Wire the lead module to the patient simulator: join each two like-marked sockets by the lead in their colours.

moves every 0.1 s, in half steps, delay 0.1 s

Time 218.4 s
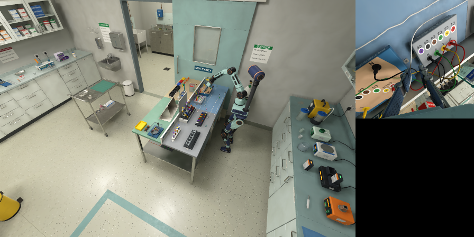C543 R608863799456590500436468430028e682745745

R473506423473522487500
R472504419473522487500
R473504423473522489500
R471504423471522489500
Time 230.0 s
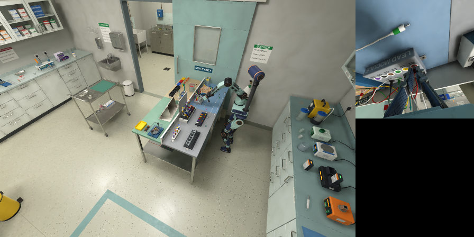C543 R588874751451577542438504421010e659750683

hold
hold
R502492500500500500510
R502492500500500500509
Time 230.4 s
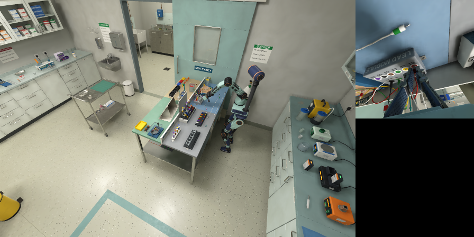C543 R588874751452577541438504421010e659750683

hold
R498502500
hold
hold
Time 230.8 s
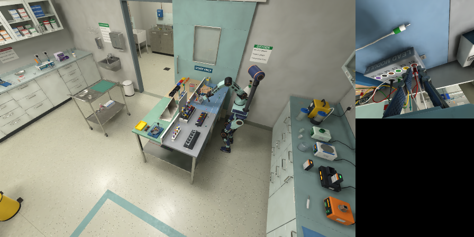C543 R588873751452577542438504421019e660749684

hold
R502494498
R504488496
R509476493500498502500
R513464489500494502509
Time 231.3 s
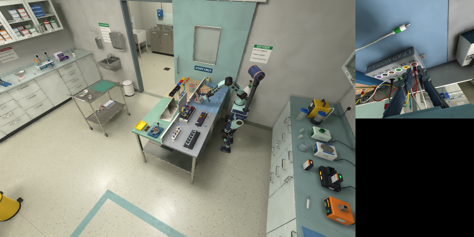C543 R589870750451577541439503421019e662747683

R515448487500488502500
R517436490498486500500
R516424496498482500500
R514420503498480502500
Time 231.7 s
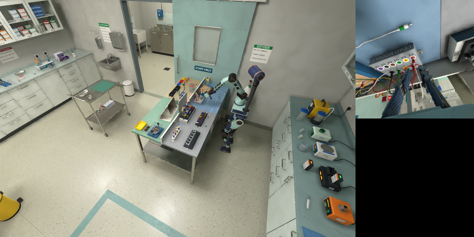C543 R593856747446577535448502415028e675735690

R511420511498484502500
R506428519498490502500
R502428522498492500500
R501416530
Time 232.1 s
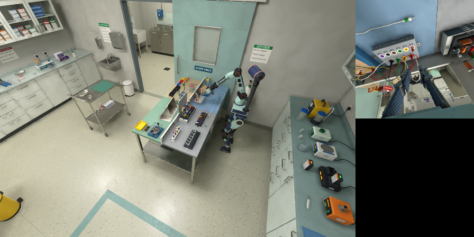C543 R594842750443576529455500411028e689727701

R503404534
R503406532
R501410530
R500414526
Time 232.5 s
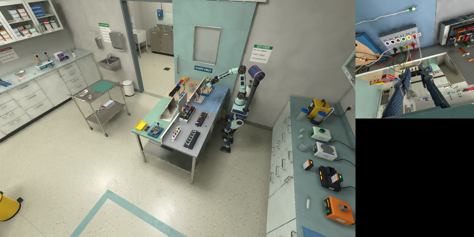C543 R595819758443577528456500410028e706722710

R500424520
R501436514
R501456510
R499472506
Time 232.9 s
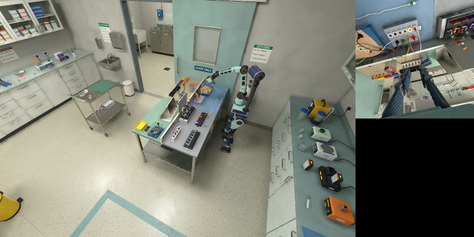C543 R595806761442577528456500410028e710721708

R500484502
R500494500
hold
hold
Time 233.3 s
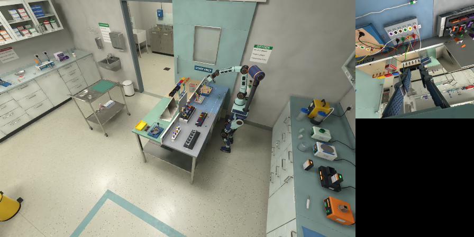C543 R595802762442577528456500410028e711721707

B500500501
B500503506
B499507515
R498500498 B498511524
B498514532
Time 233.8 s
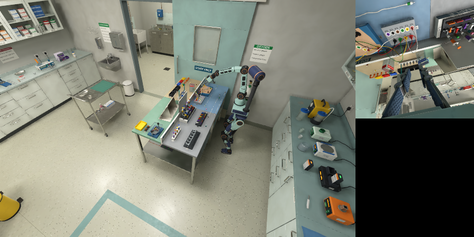C543 R592803756441577526459500409028e711721706

B497518540
B497522548
B496525556
B495528562
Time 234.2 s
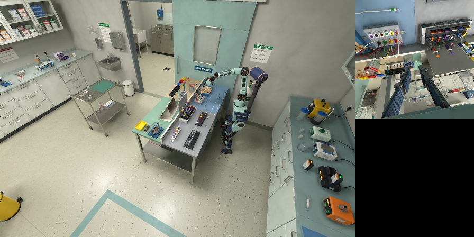C543 R583803729439577518471500404028e707721696

B494530567
B494532571
B494533575
B493535578
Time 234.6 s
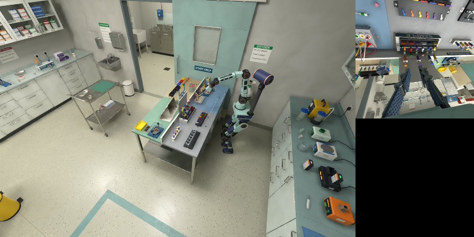C543 R576803678436577503495500400028e705721673

B493536579
B493536581
B493536581
B493536580
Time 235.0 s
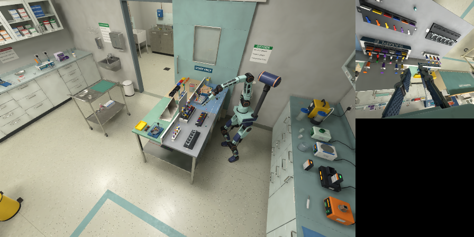C543 R582803625437577488519500402028e708721652

B493535578
B494534576
B494532571
B495529566
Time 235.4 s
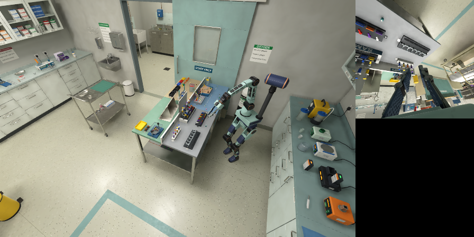C543 R597802582441577475539500408028e714721637

B495527562
B496524555
B496522548
B497519541
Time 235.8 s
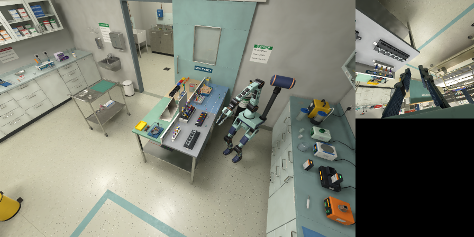C543 R619803546447577464556500417028e724721620

B498515533
B499511524
B499507516
hold
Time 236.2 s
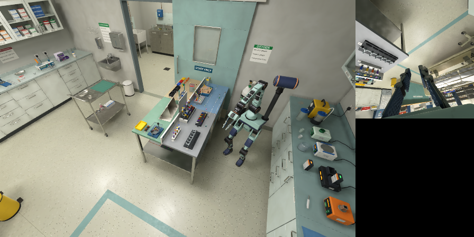C543 R630803533450577460563500422028e728721615

hold
hold
hold
hold
